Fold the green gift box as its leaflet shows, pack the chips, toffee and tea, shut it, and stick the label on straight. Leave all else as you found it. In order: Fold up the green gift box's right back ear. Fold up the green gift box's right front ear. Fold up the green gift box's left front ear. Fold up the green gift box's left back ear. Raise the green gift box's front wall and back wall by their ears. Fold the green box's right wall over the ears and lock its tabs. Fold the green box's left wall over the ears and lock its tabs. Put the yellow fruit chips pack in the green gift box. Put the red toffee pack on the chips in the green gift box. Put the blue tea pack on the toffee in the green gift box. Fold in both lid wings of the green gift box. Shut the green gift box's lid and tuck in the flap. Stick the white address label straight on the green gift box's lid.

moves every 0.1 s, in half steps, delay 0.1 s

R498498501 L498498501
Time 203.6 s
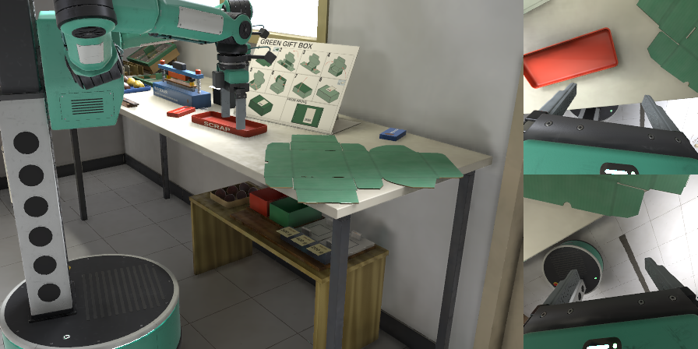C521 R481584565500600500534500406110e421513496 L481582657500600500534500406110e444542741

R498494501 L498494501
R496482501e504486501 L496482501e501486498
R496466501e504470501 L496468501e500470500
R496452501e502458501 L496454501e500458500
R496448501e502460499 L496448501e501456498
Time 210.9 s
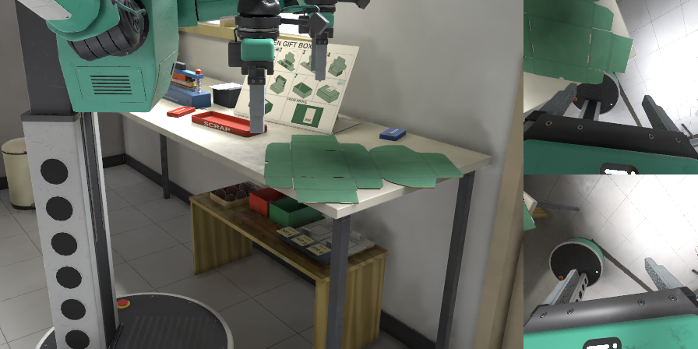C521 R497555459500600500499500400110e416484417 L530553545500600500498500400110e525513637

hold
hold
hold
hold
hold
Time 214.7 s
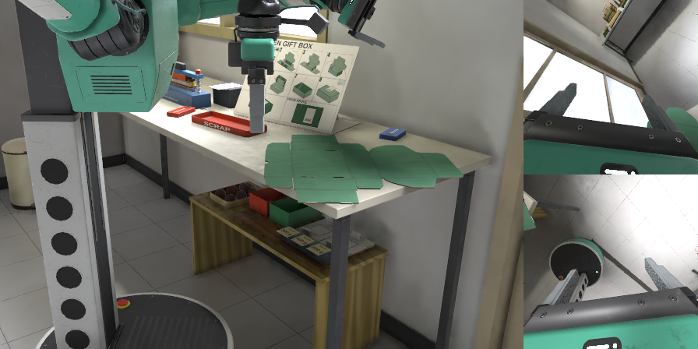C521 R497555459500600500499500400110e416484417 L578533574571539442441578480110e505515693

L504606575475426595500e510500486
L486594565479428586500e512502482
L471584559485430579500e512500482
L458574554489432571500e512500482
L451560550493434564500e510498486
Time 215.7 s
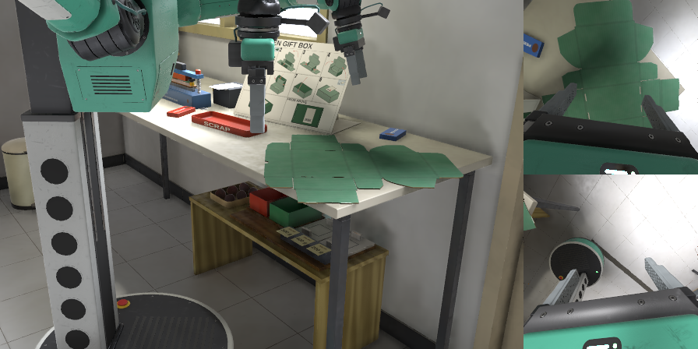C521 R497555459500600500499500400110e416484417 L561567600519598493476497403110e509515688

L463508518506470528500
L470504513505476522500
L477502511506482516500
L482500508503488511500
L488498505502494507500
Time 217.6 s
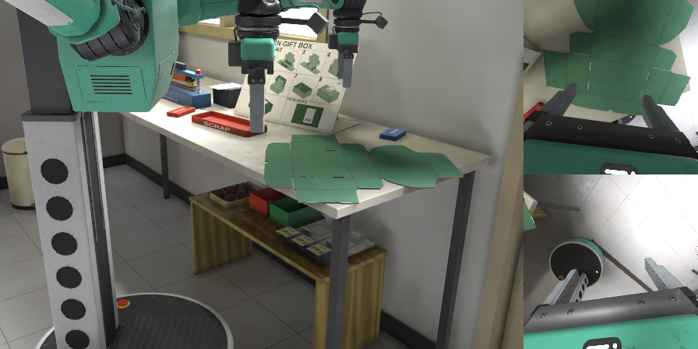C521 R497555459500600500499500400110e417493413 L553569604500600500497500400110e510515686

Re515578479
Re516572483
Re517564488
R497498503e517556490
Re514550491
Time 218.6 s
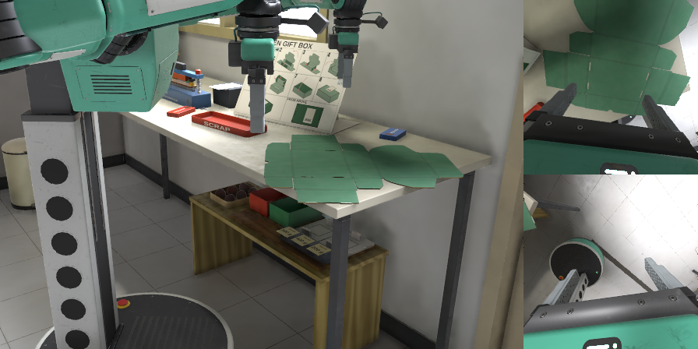C521 R497555459500600500499500400110e421516409 L553569604500600500497500400110e510515686

Re513520497
hold
hold
Re509510498
hold
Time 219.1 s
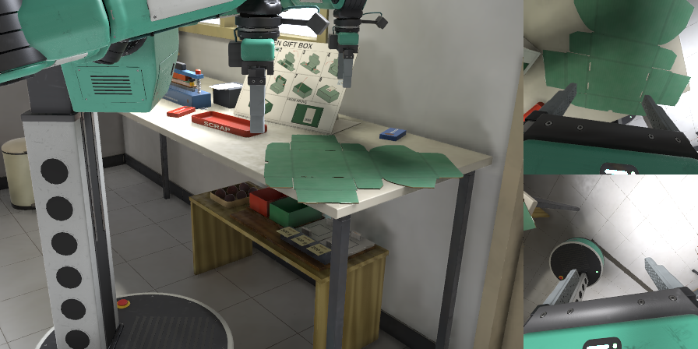C521 R497555459500600500499500400110e421519408 L553569604500600500497500400110e510515686

hold
Re511510498
Re511512498
hold
hold
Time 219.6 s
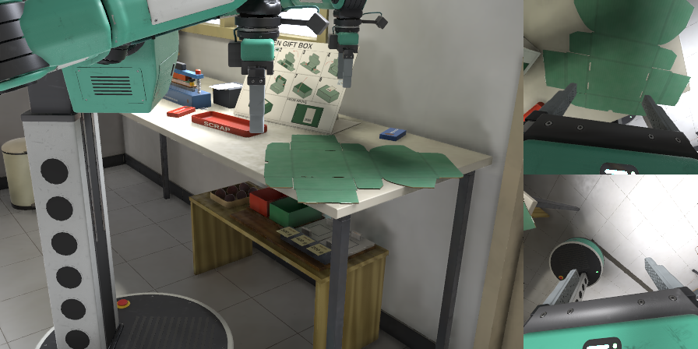C521 R497555459500600500499500400110e422521408 L553568604500600500497500400110e510515686

R497498503
R505502514500500500460 L497502503500500500460
R519512531500500500460 L497508503500500500460
R535524552500500500460e576516502 L500514502500500500460
R549534571500500500460 L500518502500500500460
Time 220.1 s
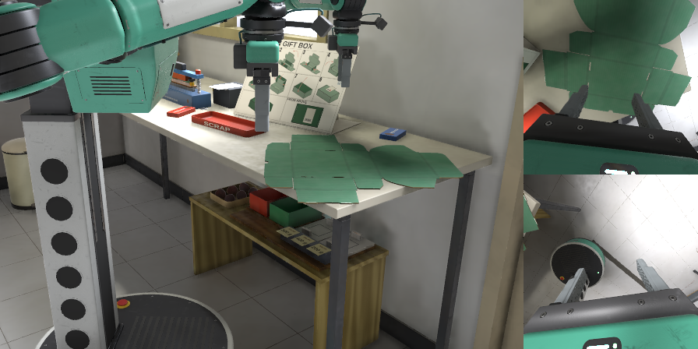C521 R501558464500600500498500400066e430523409 L553570604500600500497500400066e510516686

R556540582500500500460 L498522501498500500460
R557544586500500500460e616518522 L498526501498500500460
R557542586500500500474e609478526 L498528501500500498474e500510498
R558538584e607478534 L497530503e503518497
R558540584 L498532501e503522497
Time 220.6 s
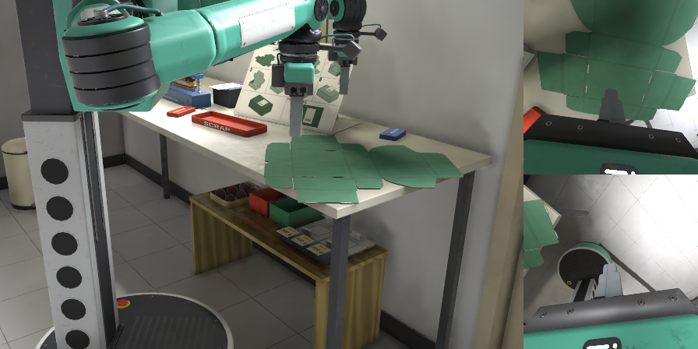C521 R517569486499600499498499400000e459524415 L553577604500600501497501400000e510519687

R557542586 L498536501e503520497
R558542584 L498538501
R558540584 L498536501
R557542586 L498536501
R558542584 L498534501
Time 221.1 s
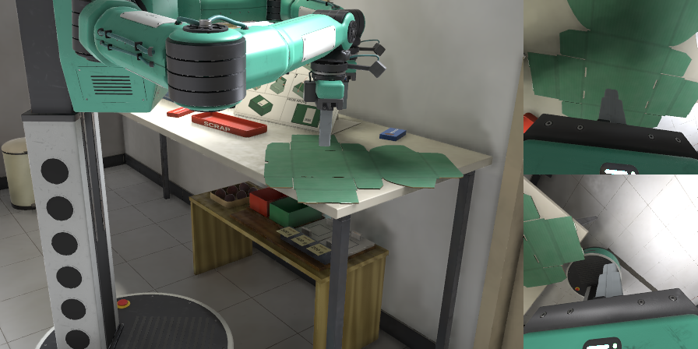C521 R533581508499600499498499400000e485530429 L554587604500600500497500400000e511524686

R560542584 L498536501
R558542584e574518576 L498534500498498500500
R558542584500502498500 L498530500
R558540582 L498526501500500500500
R557540580 L498522501
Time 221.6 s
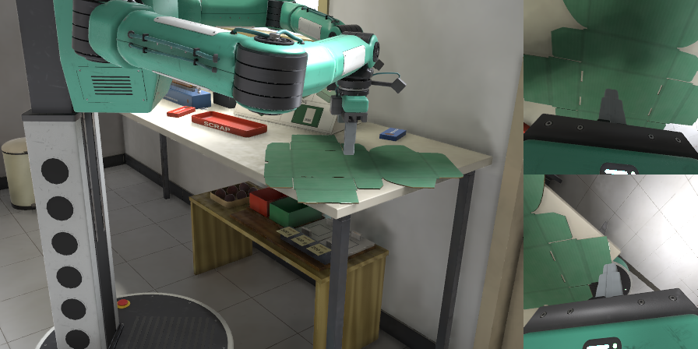C521 R549592530499600499497499400000e504536449 L553596604500600500498500400000e511528686

R557540580 L498520500
R549534569 L498516500
R538526555 L498512500
R523516532 L498506500
hold
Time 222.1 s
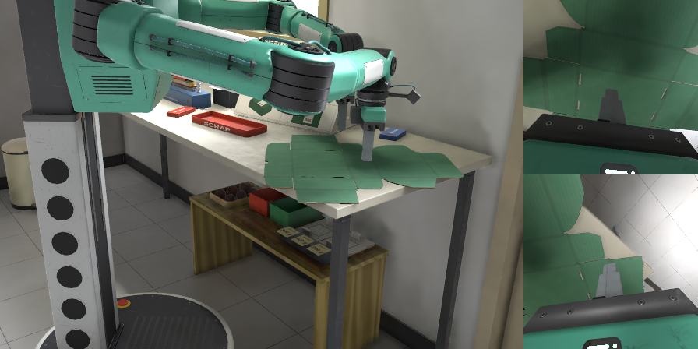C521 R561601546499600499497499400000e514540467 L553601604500600500498500400000e511531686

R500500502
hold
hold
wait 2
R497496497
hold
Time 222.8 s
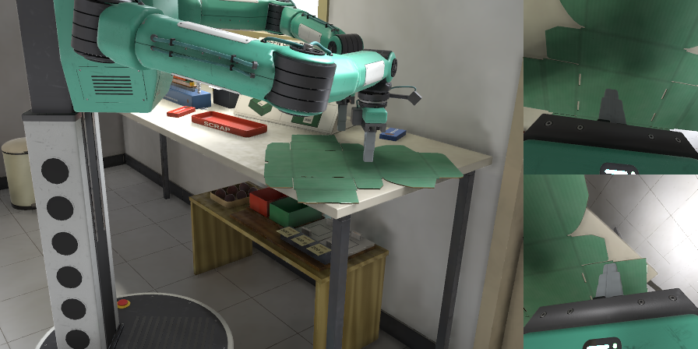C521 R561601547500600500498500400000e514541467 L553601604500600500498500400000e511531686

L499498498
hold
L498498500
R498502500 L496502499
R499522498 L496522499e504504493
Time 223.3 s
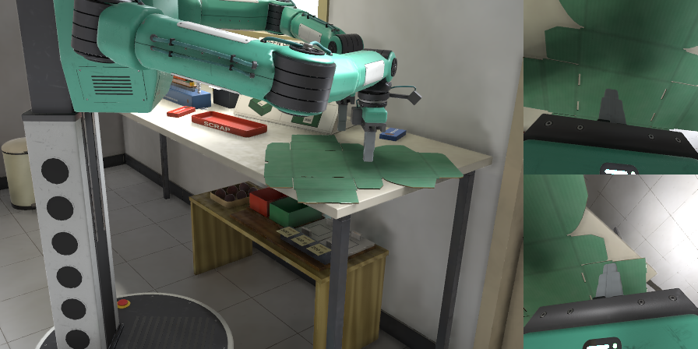C521 R561601546500600500498500400000e514541467 L553601603500600500498500400000e511531686

R498544493 L495546497
R498558491 L495564495
R498560491 L494572492
R498552493500500498500 L495562495
R497538497 L495546497
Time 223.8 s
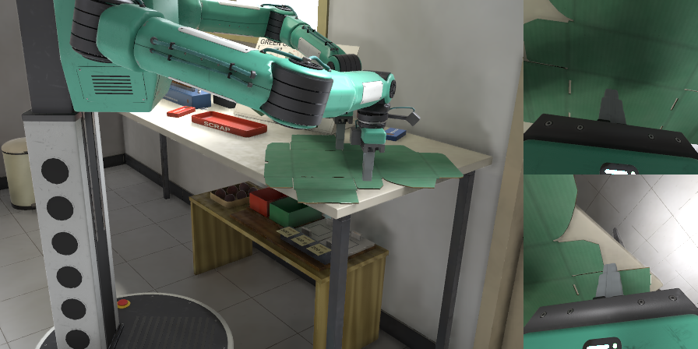C521 R561615545500600500498500400000e512547467 L553617602500600500498500400000e511538683

R496532499 L496534499500502500500
R498528500 L498528500
R498518500 L498518500
hold
hold
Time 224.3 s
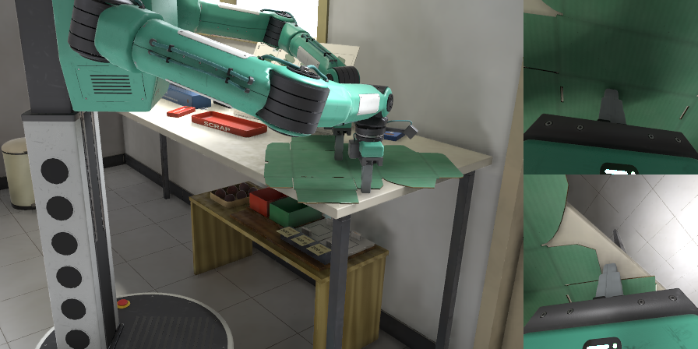C521 R561620545501600500497500400000e512549468 L552621602500600500497500400000e511541682

R500504508
R503502515 L498514500
R502500517
R501500515
R500498508
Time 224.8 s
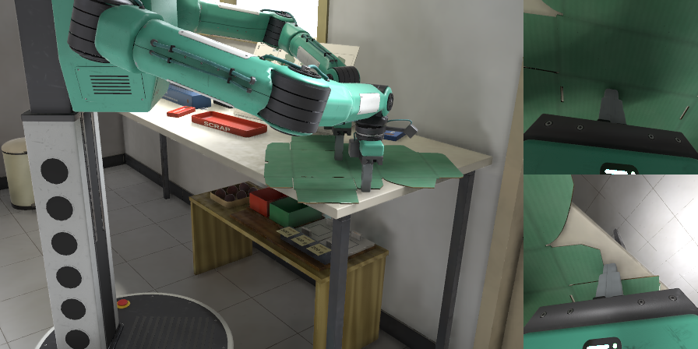C521 R562620546500600499497499400000e513550470 L552621602500600500497500400000e511541682

R499496506502500500500
R501488506508500500500
R500480508515500499500
R499472512523500499500
R500468516531500499500
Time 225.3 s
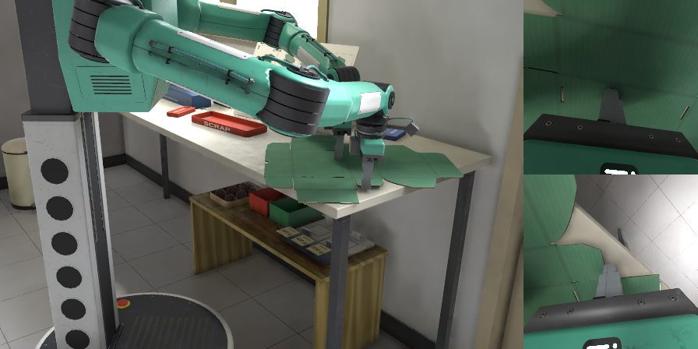C521 R562617547500600508497508400000e511550466 L552621602500600500497500400000e511541682

R500462527537500499500
R499462537539500499500
R500466549537500499500
R500476562535500498500
R502486568521500499500
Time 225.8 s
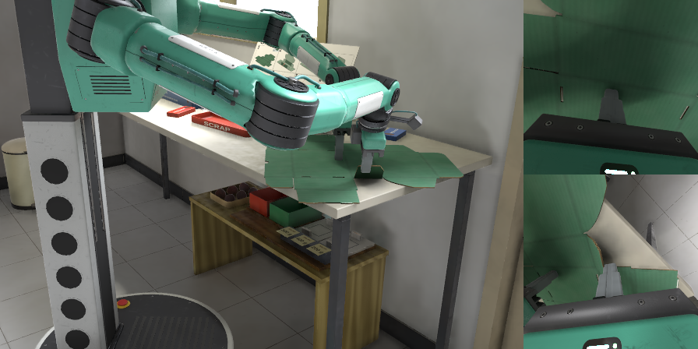C521 R562609556501592539497539408000e507554460 L552621602500600500497500400000e511541682

R501494572509500498500
R501506574502500499500
R500520568500500500500
R501532556494500501500 L498514500
R501538546490500500500
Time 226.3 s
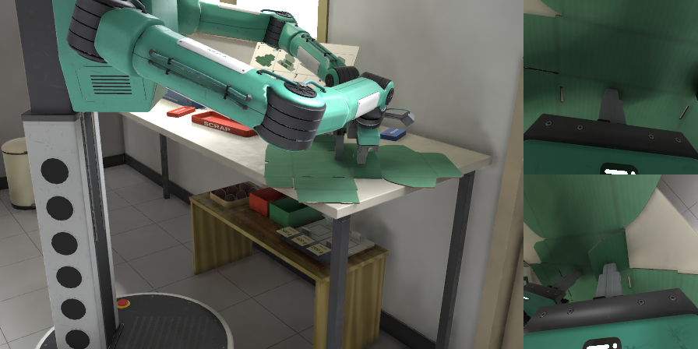C521 R562612574501591540497540409000e512557474 L552621602500600500497500400000e511541682

R499532531
R498526516
R499514506
R500506502500500500500
hold
